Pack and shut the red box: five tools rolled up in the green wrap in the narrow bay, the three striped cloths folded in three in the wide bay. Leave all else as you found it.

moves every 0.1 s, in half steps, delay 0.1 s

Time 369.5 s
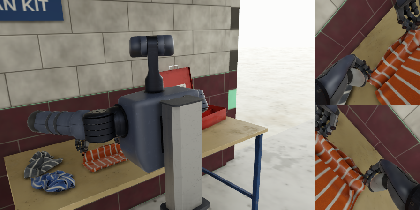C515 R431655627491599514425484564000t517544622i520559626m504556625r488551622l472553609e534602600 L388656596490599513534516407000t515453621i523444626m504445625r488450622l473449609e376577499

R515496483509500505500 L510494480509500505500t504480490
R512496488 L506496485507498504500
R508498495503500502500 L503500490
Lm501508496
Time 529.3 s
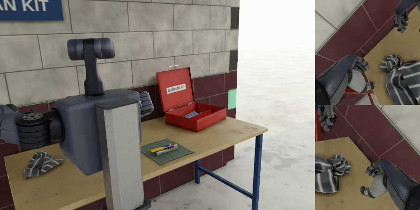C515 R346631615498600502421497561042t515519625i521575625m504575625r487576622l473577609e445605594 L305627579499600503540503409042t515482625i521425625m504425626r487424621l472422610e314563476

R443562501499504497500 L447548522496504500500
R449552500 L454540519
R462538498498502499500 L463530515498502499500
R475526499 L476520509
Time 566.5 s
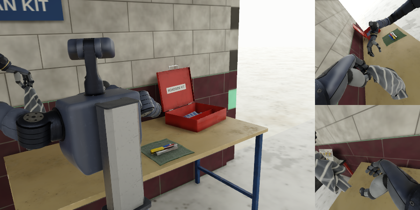C515 R373590601441562448433500575050t515515624i521579626m504580625r487580621l473582609e490598604 L330554570507599507431510429000t517456622i521441625m504443624r488446622l472445609e320546484

hold
hold
hold
hold
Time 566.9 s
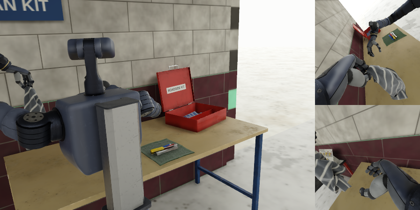C515 R373590601441562448433500575050t515515624i521579626m504580625r487580621l473582609e490598604 L330554570507599507431510429000t517456622i521441625m504443624r488446622l472445609e320546484

hold
R493496500500496500500t500497500i500503500m500503500r500503500l500503500 L501500498500506500500
R486492501500490500500 L501500498500510500500
R477488500500484500500 L500500500500514500500
R472486500500482500500 L499500502500516500500
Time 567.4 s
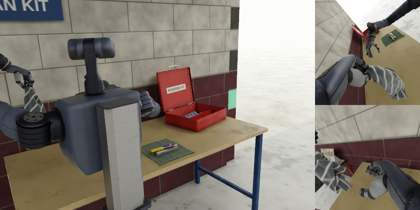C515 R372589601443562446431500572054t515512624i521581626m504582625r487582621l472585609e488598605 L330554570508599507428510431000t517456622i521441625m504443624r488446622l472445609e320547485

R471484501500480500500 L499500502500518500500
R471484501500480500500 L500500500500518500500
R472484500500480500500 L501500498500518500500e512492519
R472484500500480500500 L501500498500518500500
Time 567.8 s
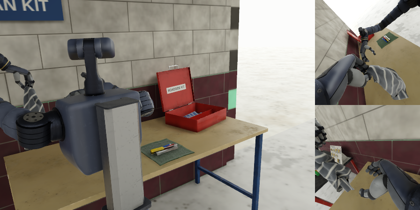C515 R366586601452562438421500561055t515512624i521582626m504582625r487583621l472585609e478596606 L330554570508599506420510441000t517456622i521441625m504443624r488446622l472445609e322546490

R472484500500482500500 L500500500500518500500
R470484499500482500500 L500500500500518500500
R470486499500480500500 L500500500500518500500
R472486500500482500500 L500498500499518502500
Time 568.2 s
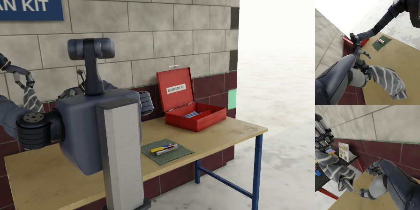C515 R360582601462562431413500549055t515512624i521582626m504582625r487583621l472585609e467594606 L330555570509599505413511453000t517456622i521441625m504443624r488446622l472445609e326545494

R474486501502484501500 L500498500499516502500
R478488501502486501500 L500498500500514500500
R484490500500488500500 L500500500500510500500
R489492498500492500500 L503500499500506500500m500506498
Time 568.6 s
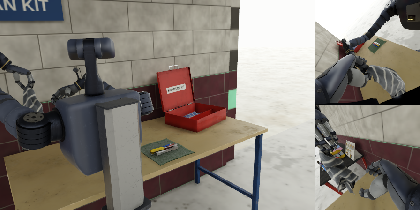C515 R355580601471562427407500537055t515512624i521582626m504582625r487583621l472585609e457590605 L330554570510599504407510464000t517456622i521441625m504443624r488446622l472445609e330544500

R494496499 L501500498500504500500
Li499517494
Lt502478489m501506497r500501500
hold
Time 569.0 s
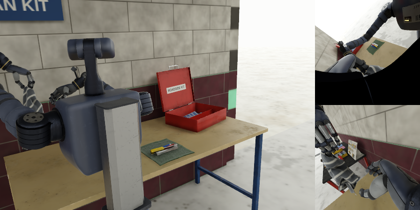C515 R353579601474562426406500533055t515512624i521582626m504582625r487583621l472585609e454589604 L330555570510599503406511467000t517456622i520441625m504444624r488446622l472445609e331543501

Li500518493m501506497
Lt502477489
hold
Lt502477488m500507497l500501500
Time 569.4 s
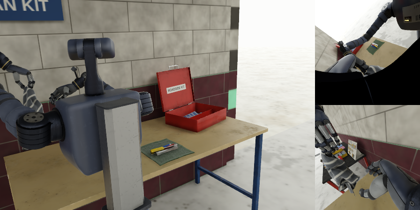C515 R353579601473562426406500534055t515512624i521582626m504582625r487583621l472585609e454589604 L330555570510599503406510467000t517456622i520441626m505444624r488447622l472445609e331543501

Lr500501500
hold
hold
hold
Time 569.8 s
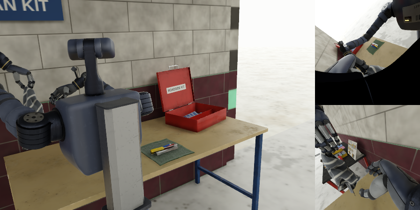C515 R353579601473562426406500534055t515512624i521582626m504582625r487583621l472585609e455589604 L330555570510599503406510467000t517456622i521441626m504444624r488448622l472446609e331543501

hold
hold
hold
hold
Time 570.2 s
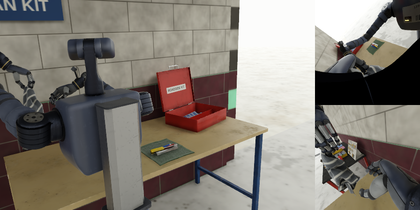C515 R353579601473562426406500534055t515512624i521582626m504582625r487583621l472585609e455589604 L330555570510599503406510467000t517456622i521441626m504444624r488448622l472446609e331543501

hold
hold
hold
hold
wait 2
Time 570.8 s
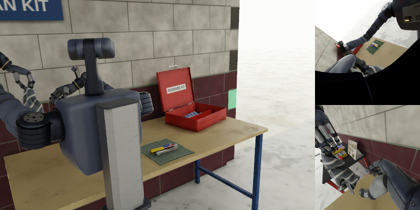C515 R353579601473562426406500534055t515512624i521582626m504582625r487583621l472585609e455589604 L330555570510599503406510467000t517456622i521441626m504444624r488448622l472446609e331543501

hold
hold
hold
hold
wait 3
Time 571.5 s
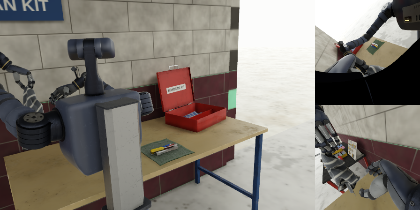C515 R353579601473562426406500534055t515512624i521582626m504582625r487583621l472585609e455589604 L330555570510599503406510467000t517456622i521441626m504444624r488448622l472446609e331543501

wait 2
R501502498494500494500 L503500499
R501506494489502487500 L507500497
R501510491485504482500 L509498493
R502512489482506480500 L510498492
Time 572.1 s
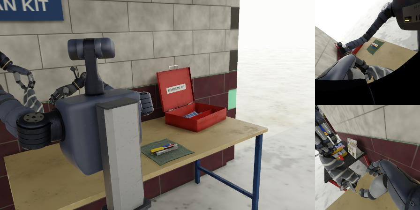C515 R353580600477560423406508534055t515512624i521582626m504582625r487583621l472585609e454588604 L331555570510599503406510467000t517456622i521441626m504444624r488448622l472446609e330544500

R503514490480506479500 L511500493
R503516490481506477500 L513500494
R503516490481504477500 L513498494
R502514489480504479500 L513500494
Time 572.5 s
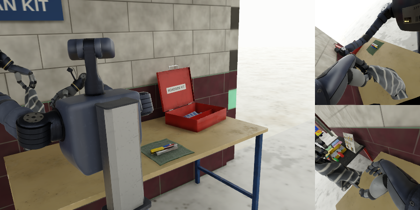C515 R354582597482551416411528536055t515512624i521582626m504582625r487583621l472585609e452588604 L333554568510599503406510467000t517456622i521441626m504444624r488448622l472446609e328545498

R502514489480506479500 L513500494
R502514489481506477500 L511500493
R503514490481504477500 L511498493e494498487
R503514490481504477500e494494499 L513500494
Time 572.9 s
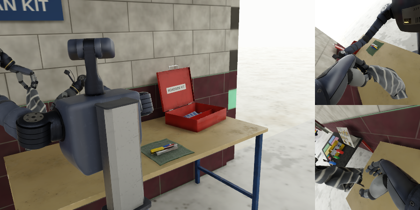C515 R355585595486540410419548534055t515512624i521582626m504582625r487583621l472585609e450587603 L336555567510599503406510467000t517456622i521441626m504444624r488448622l472446609e326546495

R503514490480506479500 L512500495
R503514490480506479500 L510500494
R504514489479504476500 L511498493
R503514488481504477500 L511498493
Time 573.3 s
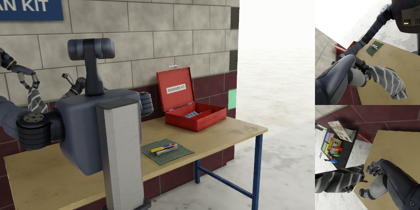C515 R355588593488528405429565528055t515512624i521582626m504582625r487583621l472585609e449587603 L338555566510599503406510467000t517456622i521441626m504444624r488448622l472446609e324546493

R503514488480506479500 L513500494
R504516489480506479500 L513500494
R504514489481504477500 L513500494
R503514490481504477500 L513500494
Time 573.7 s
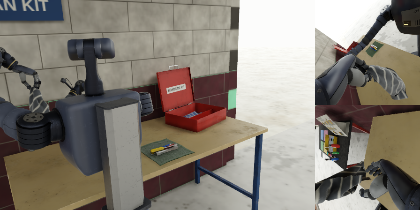C515 R356591590488515402443580519055t515512624i521582626m504582625r487583621l472585609e447589602 L341554564510599503406510467000t517456622i521441626m504444624r488448622l472446609e323547491

R504514489481506477500 L510500494
R503516488480506479500 L510498494
R504514489482504480500 L510498494
R503510490484504484500 L510498494
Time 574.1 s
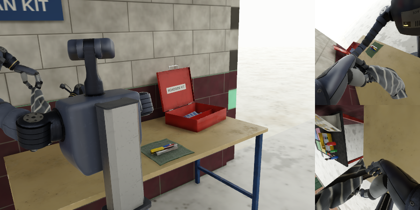C515 R357593587486502401458590508055t515512624i521582626m504582625r487583621l472585609e446590601 L343554563510599503406510467000t517456622i521441626m504444624r488448622l472446609e322548490

R503508495489502487500 L508500495
R502506497493502491500 L505500496
R502502497496502495500
R501500498498500499500
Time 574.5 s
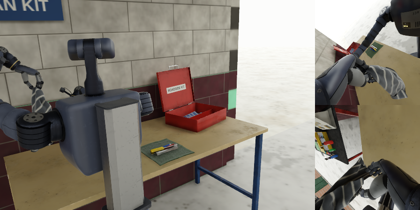C515 R357595586483496401466594502055t515512624i521582626m504582625r487583621l472585609e445592600 L345554562510599503406510467000t517456622i521441626m504444624r488448622l472446609e322548489

hold
R500500500
hold
hold
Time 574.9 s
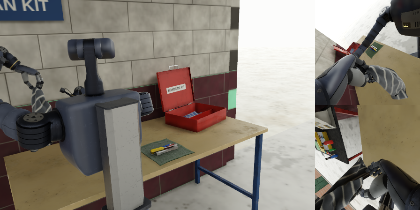C515 R357595586484496401466594502055t515512624i521582626m504582625r487583621l472585609e445592600 L345554562510599503406510467000t517456622i521441626m504444624r488448622l472446609e322548489

hold
hold
hold
hold
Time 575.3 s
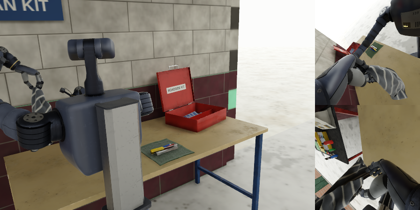C515 R357595586484496401466594502055t515512624i521582626m504582625r487583621l472585609e445592600 L345554562510599503406510467000t517456622i521441626m504444624r488448622l472446609e322548489

hold
hold
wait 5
R500500493
R498498485
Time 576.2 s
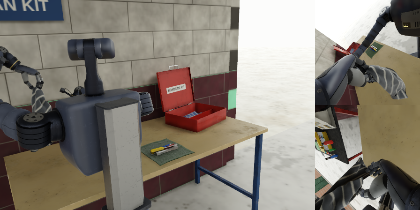C515 R357595586484496401466594502055t515512624i521582626m504582625r487583621l472585609e445592600 L345554562510599503406510467000t517456622i521441626m504444624r488448622l472446609e322548489

R496498479
R496498475
R495500474e507504500
R495500474
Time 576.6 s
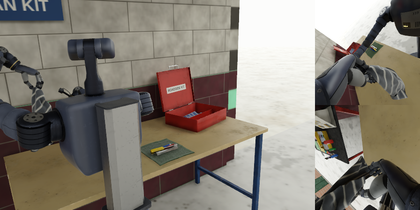C515 R356595582484496401466594502055t515512624i521582626m504582625r487583621l472585609e446594600 L345554562510599503406510467000t517456622i521441626m504444624r488448622l472446609e322548489

R496500475
R496500472
R495498474
R496496475
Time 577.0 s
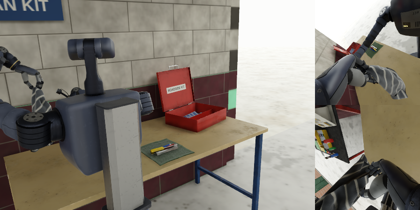C515 R355595576484496401466594502055t515512624i521582626m504582625r487583621l472585609e446595600 L345554562510599503406510467000t517456622i521441626m504444624r488448622l472446609e322548489

R499492478
R503490483
R502490489
R502492492
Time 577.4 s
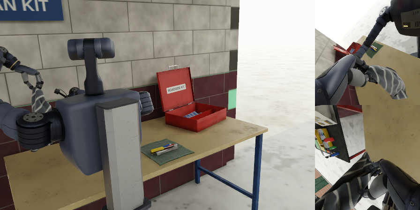C515 R355593571484496401466594502055t515512624i521582626m504582625r487583621l472585609e447596599 L345554562510599503406510467000t517456622i521441626m504444624r488448622l472446609e322548489

hold
hold
hold
hold
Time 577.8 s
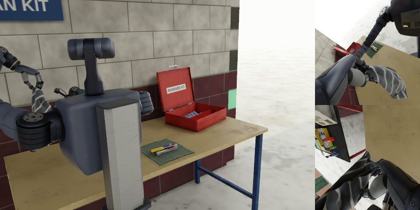C515 R355592570484496401466594502055t515512624i521582626m504582625r487583621l472585609e447596600 L345554562510599503406510467000t517456622i521441626m504444624r488448622l472446609e322548489

hold
hold
hold
hold
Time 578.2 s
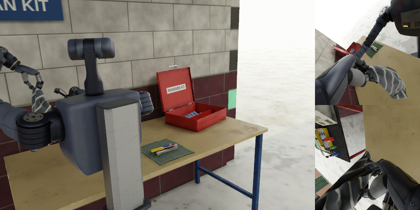C515 R355592571484496401466594502055t515512624i521582626m504582625r487583621l472585609e447596600 L345554562510599503406510467000t517456622i521441626m504444624r488448622l472446609e322548489

hold
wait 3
Rt500506500i500495500m500495500r500495500l500495500
hold
Rt500505500i500495500m500495500r500495500l500495500
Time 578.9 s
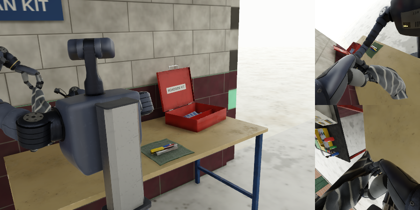C515 R355592571484496401466594502053t515513624i521581626m504581625r487582621l472583609e447596600 L345554562510599503406510467000t517456622i521441626m504444624r488448622l472446609e322548489

Rt500504500i500494500m500495500r500495500l500495500
Rt500504500i500494500m500495500r500495500l500495500
Ri500494500m500495500r500495500l500495500
Rt500504500i500494500m500495500r500495500l500495500
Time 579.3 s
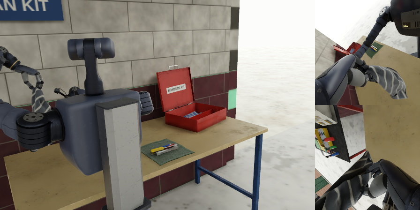C515 R355592571484496401466594502039t515519624i521573626m504574625r487575621l472576609e447596600 L345554562510599503406510467000t517456622i521441626m504444624r488448622l472446609e322548489

Rt500504500i500494500m500495500r500496500l500495500
Rt500504500i500494500m500495500r500496500l500495500
Rt500504500i500494500m500495500r500496500l500495500
Rt500505500i500494500m500495500r500496500l500495500
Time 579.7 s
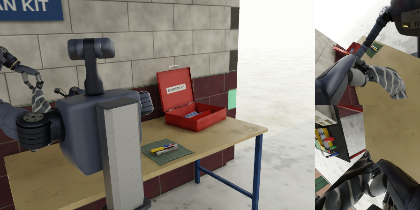C515 R355592571484496401466594502028t515524624i521565626m504568625r487569621l472570609e447596600 L345554562510599503406510467000t517456622i521441626m504444624r488448622l472446609e322548489

Rt500505500i500494500m500495500r500496500l500495500
Rt500505500i500494500m500495500r500496500l500495500
Rt500505500i500493500m500495500r500496500l500495500
Rt500505500i500493500m500494500r500496500l500495500
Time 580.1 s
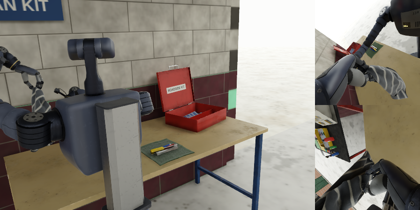C515 R355592571484496401466594502015t515530625i521558626m504561625r487564621l472563609e447596600 L345554562510599503406510467000t517456622i521441626m504444624r488448622l472446609e322548489

Rt500505500i500493499m500494500r500496500l500495500
Rt500505500i500493498m500494500r500496500l501494500
Rt500505500m500494500r500495500l501494500
Rt500506500m500494500r500495500l500494500
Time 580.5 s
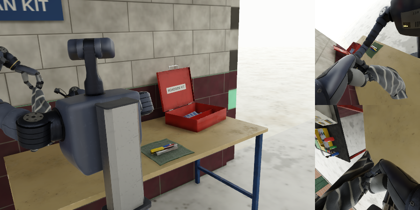C515 R355592571484496401466594502002t515535625i521550625m504554626r487559621l472557609e447596600 L345554562510599503406510467000t517456622i521441626m504444624r488448622l472446609e322548489

Rt500507499m500494499r500495500l500495500
Rt500508499r500495500l500496500
Rt500510497i499496499r500493500
Rt501522492i498489496m501495497
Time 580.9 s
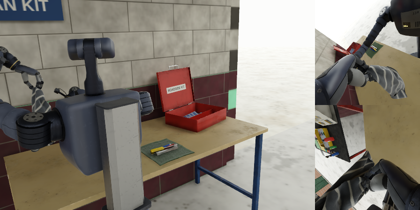C515 R355592571484496401466594502000t515537626i522550626m503548626r487552622l472550610e447596600 L345554562510599503406510467000t517456622i521441626m504444624r488448622l472446609e322548489

Rt503532485i497483492m502491495
Rt504535483i498481491m502490495
hold
Ri496482492
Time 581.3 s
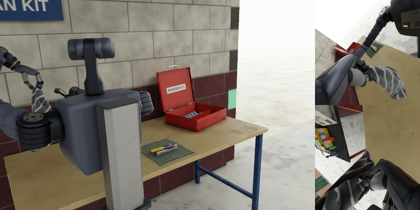C515 R355592571484496401466594502000t516540625i523550625m507548626r487547621l472549609e447596600 L345554562510599503406510467000t517456622i521441626m504444624r488448622l472446609e322548489

hold
hold
hold
hold
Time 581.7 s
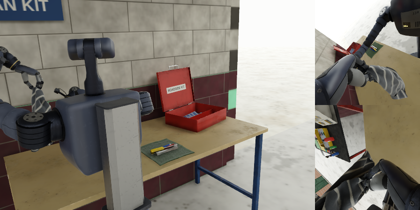C515 R355592571484496401466594502000t516540625i522549625m508548626r487547621l472549609e447596600 L345554562510599503406510467000t517456622i521441626m504444624r488448622l472446609e322548489

hold
hold
hold
hold
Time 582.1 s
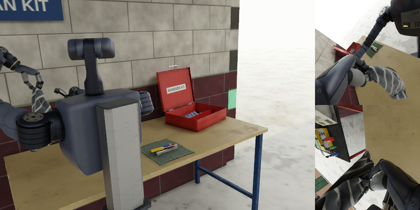C515 R355592571484496401466594502000t516540625i522549625m508548626r487547621l472549609e447596600 L345554562510599503406510467000t517456622i521441626m504444624r488448622l472446609e322548489

hold
hold
hold
hold
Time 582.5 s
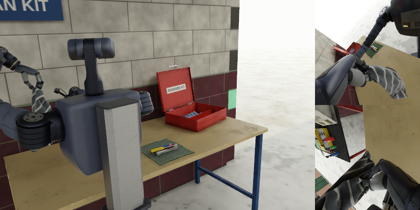C515 R355592571484496401466594502000t516540625i522549625m508548626r487547621l472549609e447596600 L345554562510599503406510467000t517456622i521441626m504444624r488448622l472446609e322548489

hold
hold
hold
R502496504505500503500 L502500501500496500500
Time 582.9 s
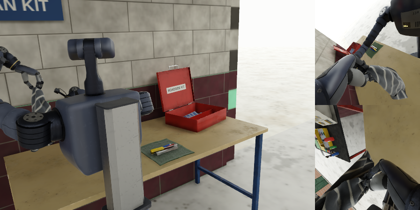C515 R355592571484496401466594502000t516540625i522549625m508548626r487547621l472549609e447596600 L345554562510599503406510467000t517456622i521441626m504444624r488448622l472446609e322548489

R507492509511500504500 L501500503500490500500
R511488513516498505500 L499498502501484498500
R512488514518498506500 L499498502501482498500t502477488
R514488515518498508500 L498500503501480498500
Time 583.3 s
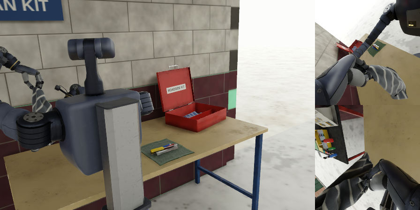C515 R357591573485504401463592510000t516540625i522549625m508548626r487547621l472549609e448594601 L345554563510599505409511459000t517456622i521441626m504444624r488448622l472446609e321548487

R514486515520498510500 L498500503501480498500
R514486515521498508500 L498500503501482498500e493496477
R514486515521498508500 L500500504501482498500
R514488515519498507500 L498498503501480498500
